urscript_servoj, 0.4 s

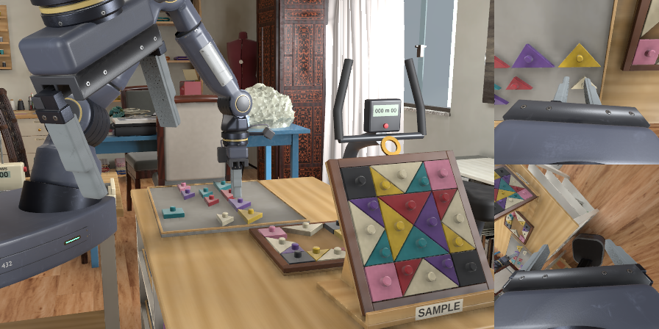R joints 6 43 9 42 -3 96 -3, 603 -236 1125, 0 39 -92, 4 -92 -39, 110. L joints 21 23 -40 110 6 35 -24, 270 513 881, 0 0 -100, 61 -79 0, 28. Torso joints 531. Base. Camera 919 -591 1197, -48 86 -19, 87 49 -1
servoj([0.1110, 0.7536, 0.1505, 0.7253, -0.0531, 1.6686, -0.0475]) # right
rq_move(0) # right
servoj([0.3726, 0.3939, -0.6982, 1.9180, 0.1123, 0.6141, -0.4143]) # left
rq_move(190) # left
set_torso([0.531])
set_base([0.000, 0.000, 0.0000])

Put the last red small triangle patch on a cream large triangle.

servoj([0.1107, 0.7543, 0.1503, 0.7244, -0.0537, 1.6684, -0.0473]) # right
servoj([0.6872, 0.3675, -0.6492, 1.8602, 0.1895, 0.6502, -0.7211]) # left
set_base([0.000, 0.000, -0.0005])
